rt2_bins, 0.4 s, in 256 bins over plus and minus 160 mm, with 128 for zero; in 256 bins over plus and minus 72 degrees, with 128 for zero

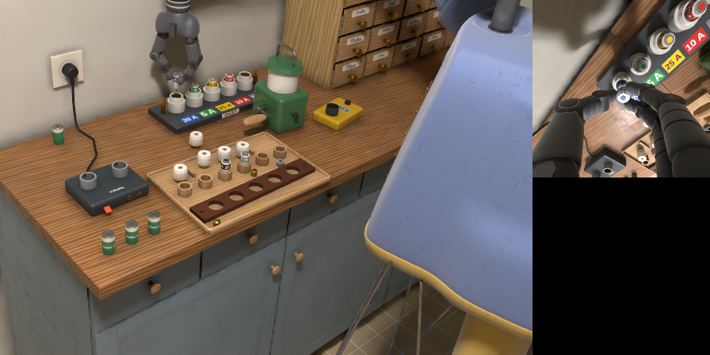R 832 -52 985, 0 1 -100, -92 -40 0, 11, tips 0 -17 176, 15 16 178, -15 16 178. Camera -201 1221 1817, 41 -71 -57, -83 -55 9

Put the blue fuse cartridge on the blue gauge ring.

0 128 128 125 128 128 128 255 128 128 128 128 128 128 128 128 128
